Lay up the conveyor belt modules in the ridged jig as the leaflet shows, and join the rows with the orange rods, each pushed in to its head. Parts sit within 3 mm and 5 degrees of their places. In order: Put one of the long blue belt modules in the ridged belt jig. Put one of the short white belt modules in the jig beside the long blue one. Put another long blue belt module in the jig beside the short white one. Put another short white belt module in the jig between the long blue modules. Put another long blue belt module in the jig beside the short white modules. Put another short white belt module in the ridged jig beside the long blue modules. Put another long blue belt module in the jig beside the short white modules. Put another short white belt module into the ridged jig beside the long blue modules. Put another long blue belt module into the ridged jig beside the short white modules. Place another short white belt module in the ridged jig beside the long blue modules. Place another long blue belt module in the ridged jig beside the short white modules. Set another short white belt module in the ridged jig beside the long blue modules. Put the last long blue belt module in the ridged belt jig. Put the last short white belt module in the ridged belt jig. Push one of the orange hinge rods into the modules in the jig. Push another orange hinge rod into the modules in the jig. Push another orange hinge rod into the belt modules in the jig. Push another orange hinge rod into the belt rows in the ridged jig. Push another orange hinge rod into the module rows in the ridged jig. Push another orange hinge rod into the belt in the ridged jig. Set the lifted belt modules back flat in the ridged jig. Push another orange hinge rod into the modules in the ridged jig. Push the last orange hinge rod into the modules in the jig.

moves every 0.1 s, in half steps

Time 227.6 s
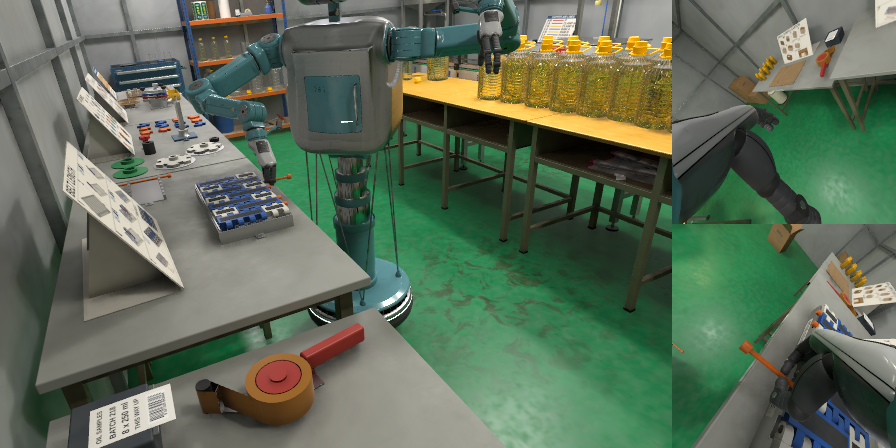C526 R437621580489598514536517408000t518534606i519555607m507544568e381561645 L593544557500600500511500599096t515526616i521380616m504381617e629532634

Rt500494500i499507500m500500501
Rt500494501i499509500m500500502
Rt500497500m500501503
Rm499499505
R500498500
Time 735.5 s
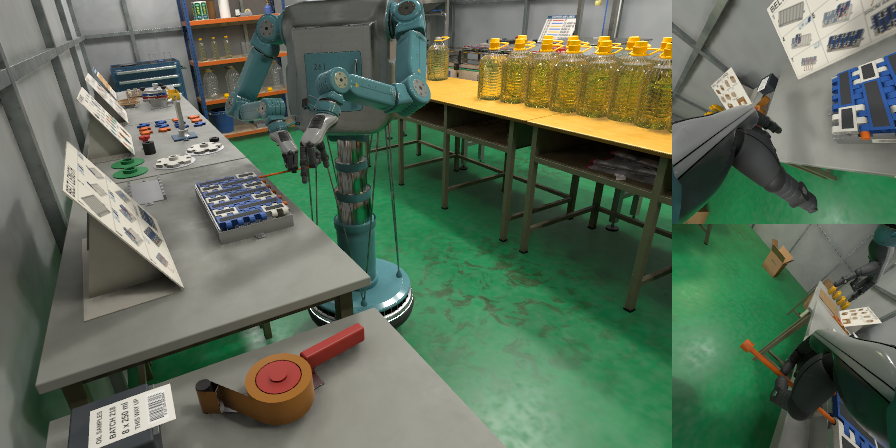C526 R453621601496600498540500408000t518536606i519554608m507544568e403579683 L479592520500600500543500590072t516512623i515395624m507457574e547563582

R491500495
R492500497
R492500497
R491500495
R491500495
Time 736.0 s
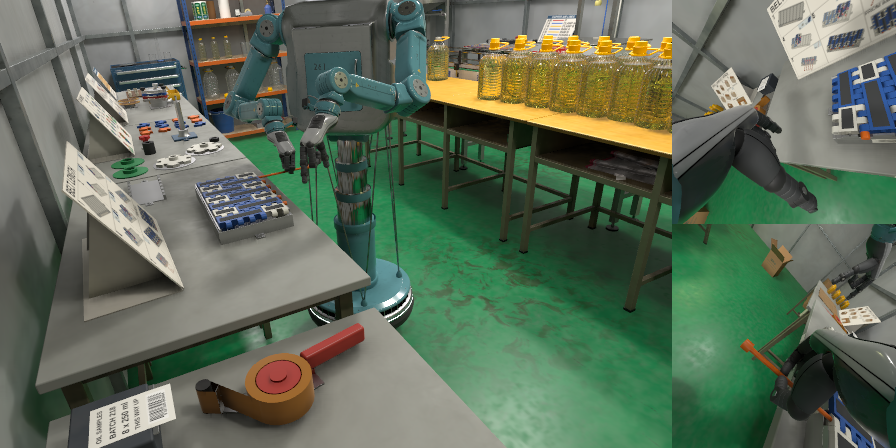C526 R451621600496600498540500408000t518536606i519554608m507544568e402578682 L479592520500600500543500590072t516512623i515395624m507457574e547563582

R495500498
hold
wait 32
R497500499
R492500497
R483500492
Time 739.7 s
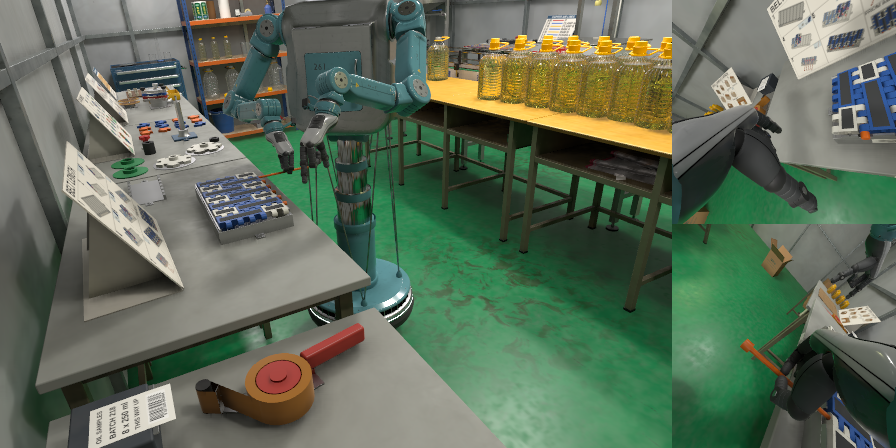C526 R450621599496600498540500408000t518536606i519554608m507544568e401578682 L479592520500600500543500590072t516512623i515395624m507457574e547563582

R472500486
R462500482
R454500481
R454500479
R456500480
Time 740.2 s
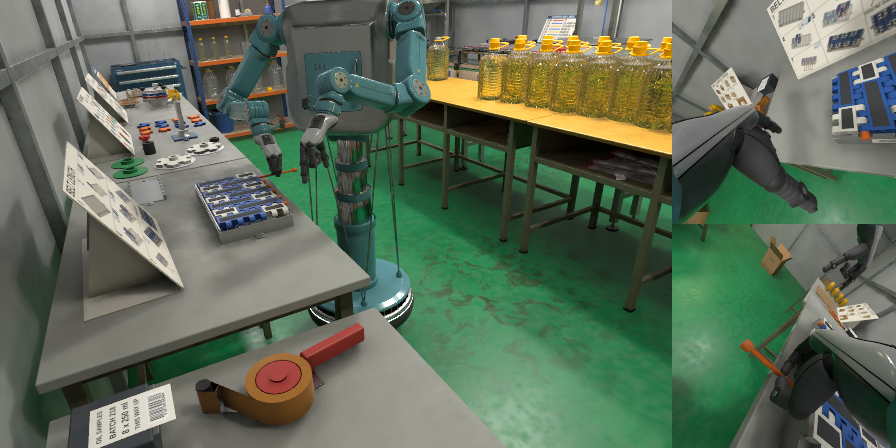C526 R440621595496600498540500408000t518536606i519554608m507544568e396574680 L479592520500600500543500590072t516512623i515395624m507457574e547563582

R459500481
R469500485
R478500490
R489500496
hold
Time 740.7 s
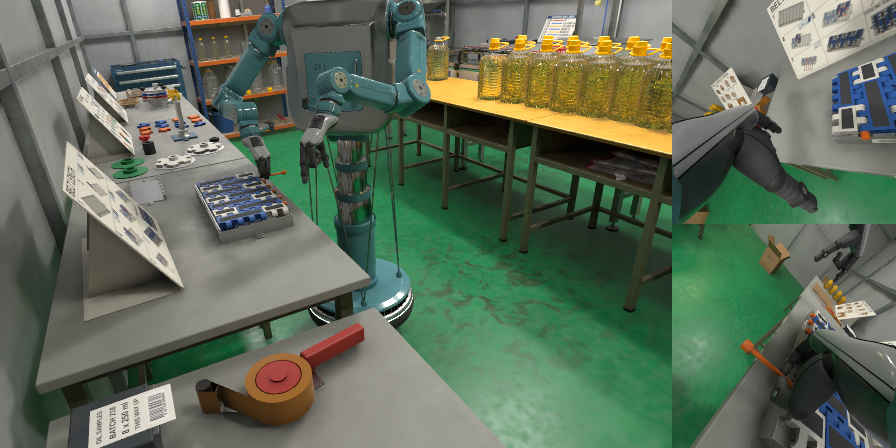C526 R432621591496600498540500408000t518536606i519554608m507544568e393571679 L479592519500600500543500590072t516512623i515395624m507457574e547563582

hold
hold
hold
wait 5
Ri500499500
Rt500501500i500499500
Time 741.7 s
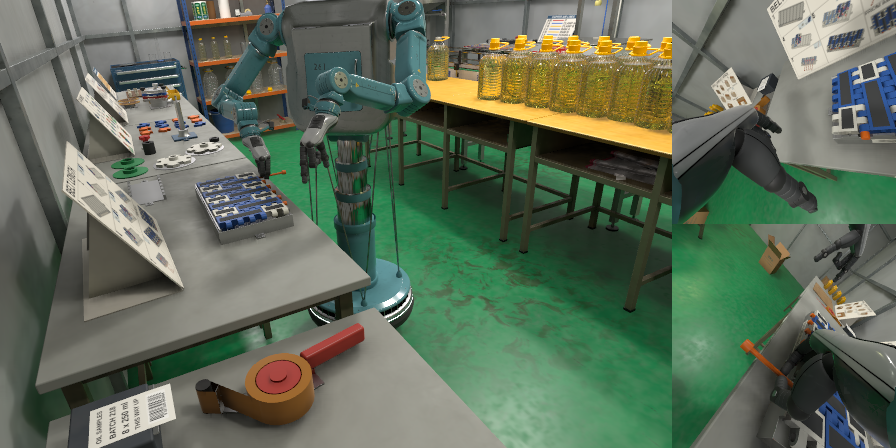C526 R432621591496600498540500408000t518536606i519554608m507544568e393572679 L479592520500600500543500590072t516512623i515395624m507457574e547563582

Rt500499500i500501500
Rt500498500i500502500
Rt500497500i500503499
Rt500497500
Rt500493500i499509500m500500502
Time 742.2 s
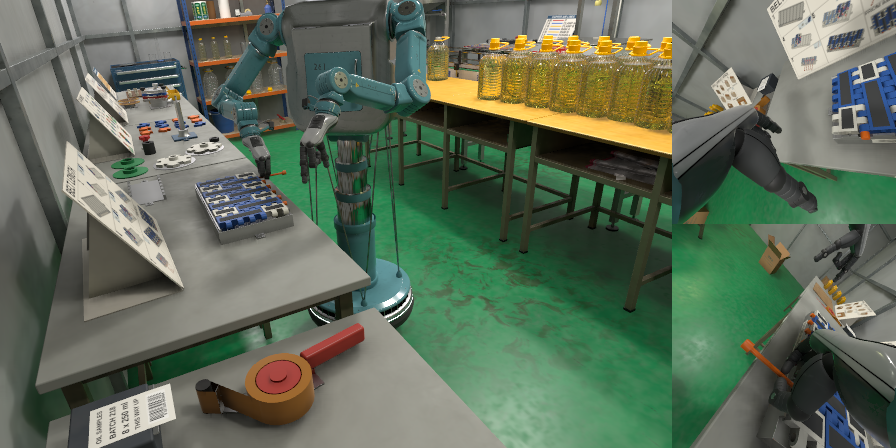C526 R432621591496600498540500408003t518533606i519557607m507544568e393572679 L479592520500600500543500590072t516512623i515395624m507457574e547563582

Rt500495500m500499503
Rt500497500m500499505
hold
R500496500m499500503
R500486500
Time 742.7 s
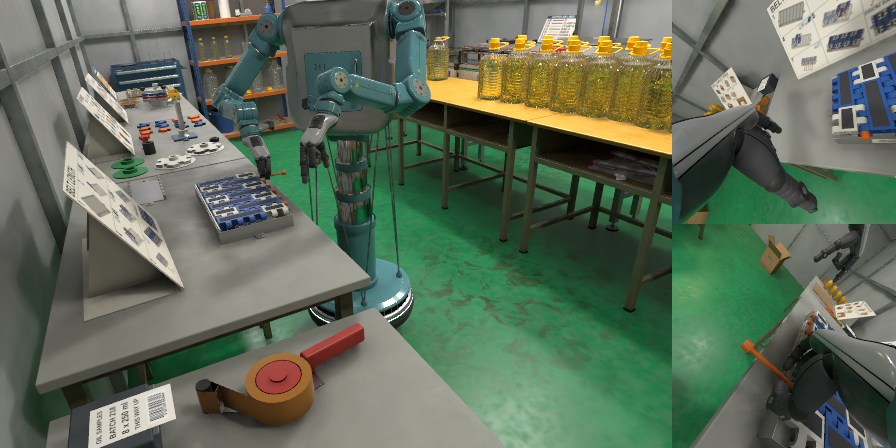C526 R432620592496600498540500408010t518529606i518565608m506543573e393571679 L479592520500600500543500590072t516512623i515395624m507457574e547563582

R507476506502500499500
R522472516507500501500m500500501
R542474532514500503500
R565484548519498503500
R571500554521498504500
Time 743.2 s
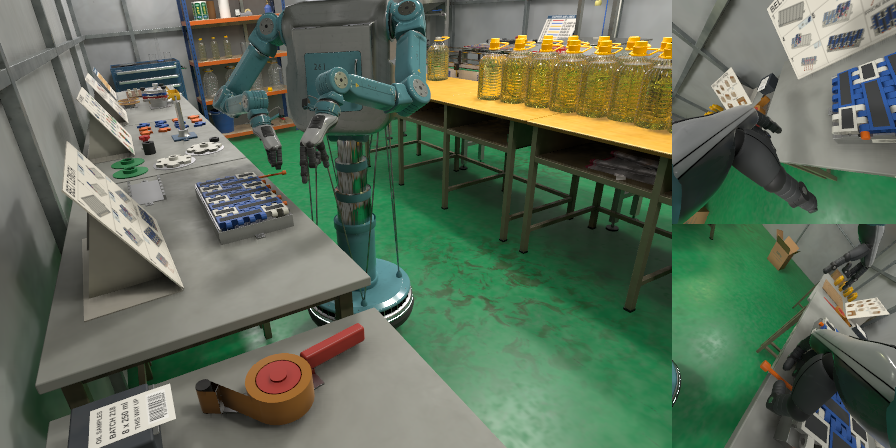C526 R443614600494599509540510409010t518529606i518565608m506543574e394573677 L479592519500600500543500590072t516512623i515395624m507457574e547563582

R560514548519500503500
R543522534512500502500
R522528516
R503524503
R488514497
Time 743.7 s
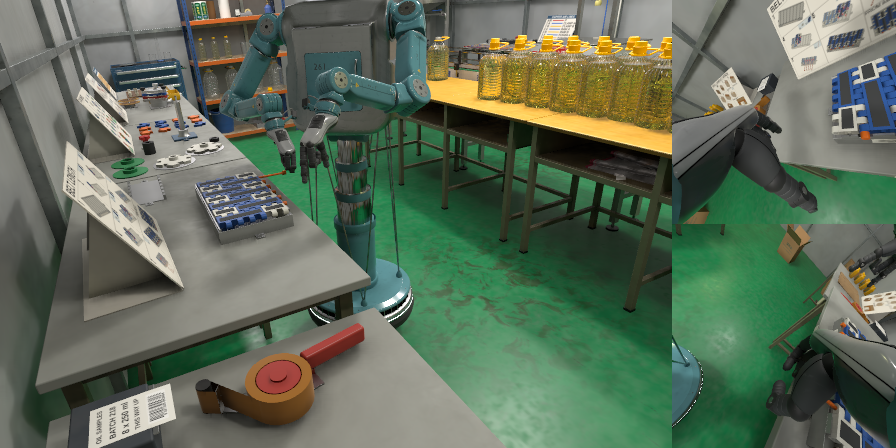C526 R450620606493599516540517410010t518529606i518565608m506543574e400577677 L479592520500600500543500590072t516512623i515395624m507457574e547563582

R476504491
R472500486
R472500486
R469500485
R468500486
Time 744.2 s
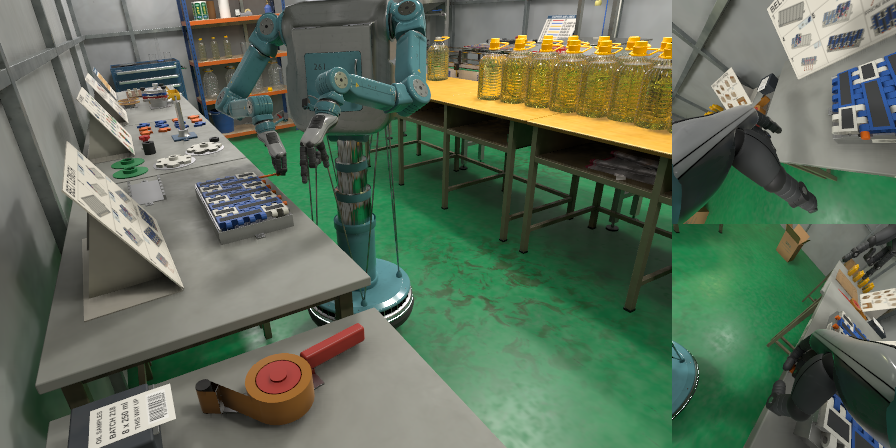C526 R442620602493599516540517410010t518529606i518565608m506543574e396574677 L479592520500600500543500590072t516512623i515395624m507457574e547563582

R468500488
R470500487
R469500485
R469500485
R469500485
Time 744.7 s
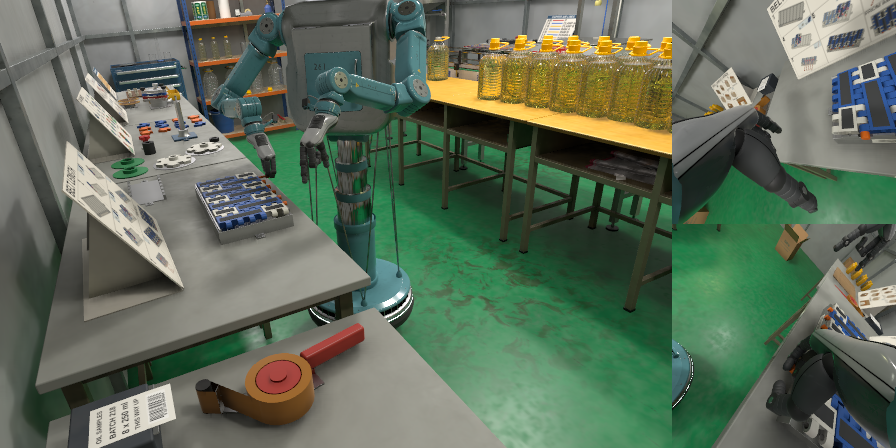C526 R435620599493599516540517410010t518529606i518565608m506543574e393571676 L479592520500600500543500590072t516512623i515395624m507457574e547563582

R470500487
R474500490
R482500493
R489500494
hold
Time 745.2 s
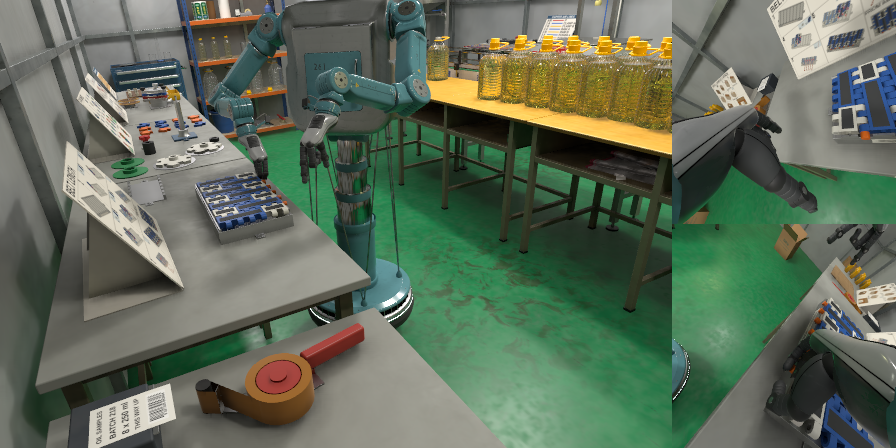C526 R429620596493599516540517410010t518529606i518565608m506543574e391570675 L479592520500600500543500590072t516512623i515395624m507457574e547563582

R497500499
hold
hold
hold
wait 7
R500486500t499496500i499504499
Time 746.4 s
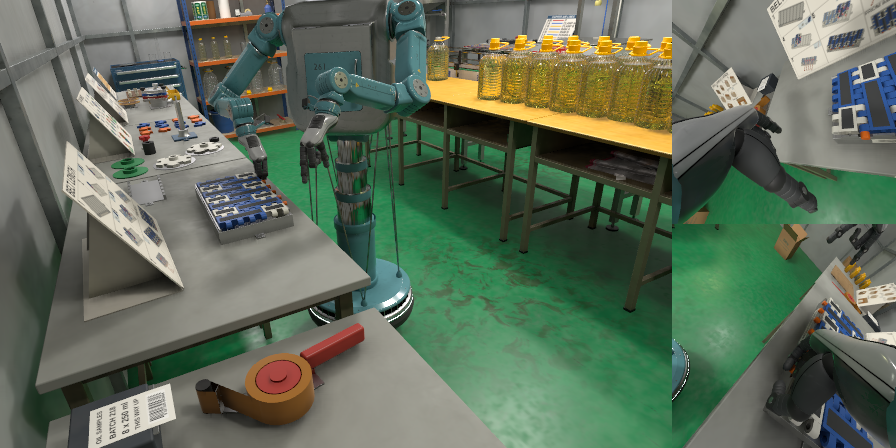C526 R429620596493599516540517410011t518529606i518565608m506543574e391570675 L479592520500600500543500590072t516512623i515395624m507457574e547563582

R503468497t498490501i498510500
R508444488t497488501i498512500
R515426478i499509500
R518416472t499496500
R520418472t501498500
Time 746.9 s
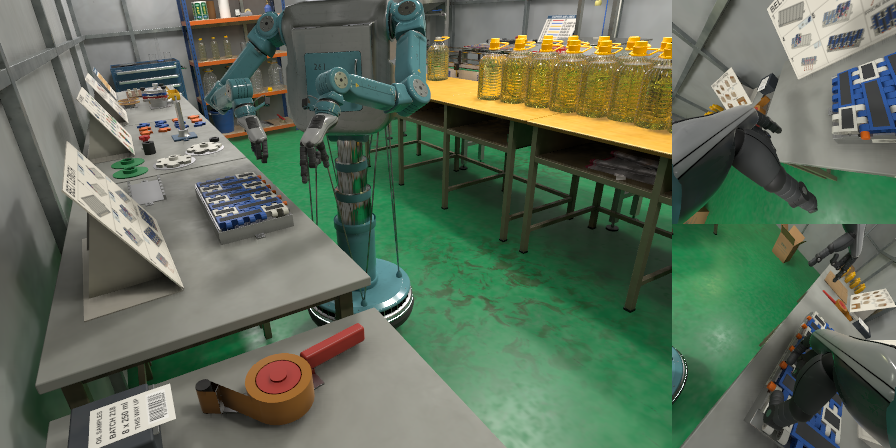C526 R432603592493599515540517410029t515517607i516578608m506543574e390567668 L479592519500600500543500590072t516512623i515395624m507457574e547563582

R518428472
R516442478
R511460484
R507474491
R504484494
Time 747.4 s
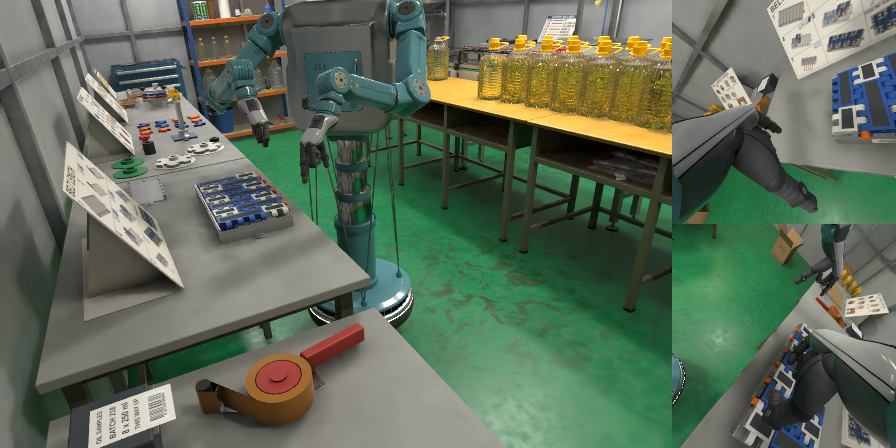C526 R435591587493599516540517410030t516516607i516578608m506543574e391564658 L479592519500600500543500590072t516512623i515395624m507457574e547563582

hold
R501498497
hold
R500500500
hold
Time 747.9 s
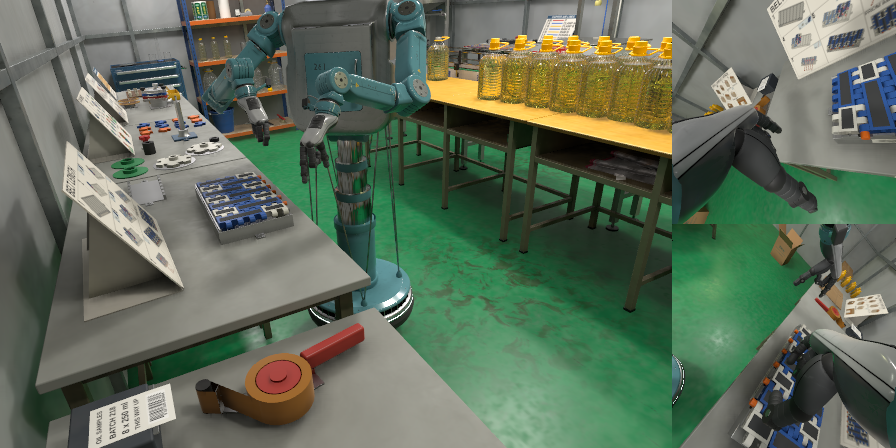C526 R435590587493599516540517410030t516516607i516578608m506543574e392564657 L479592520500600500543500590072t516512623i515395624m507457574e547563582

hold
hold
hold
hold
hold
